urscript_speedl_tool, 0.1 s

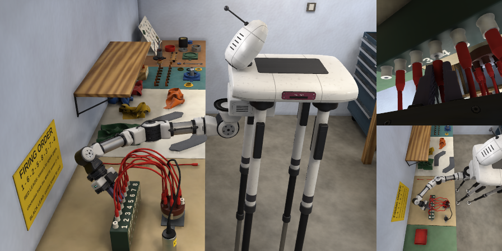R -283 1045 1252, 59 77 -24, 38 -1 93, 13. Base. Camera 1202, 0 49 87, 100 0 0

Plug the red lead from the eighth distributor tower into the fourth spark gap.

speedl(in_tool([0.023, -0.004, 0.025, 0.00, 0.00, 0.00]), a=5)
rq_move(255)
set_base([0.000, 0.000, 0.00])
